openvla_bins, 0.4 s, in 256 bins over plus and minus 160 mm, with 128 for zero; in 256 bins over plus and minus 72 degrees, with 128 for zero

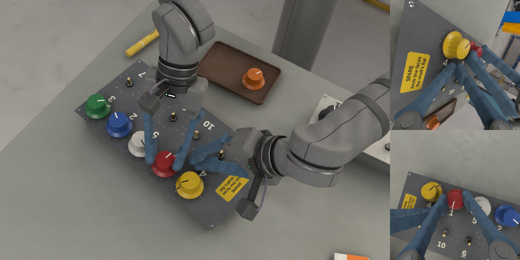R -53 48 824, -14 82 55, -96 -25 12, 33. L 9 53 844, -66 7 75, -60 -65 -46, 0. Camera 815, 3 -51 -86

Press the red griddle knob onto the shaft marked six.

128 119 114 128 128 128 0 128 128 128 128 128 128 0
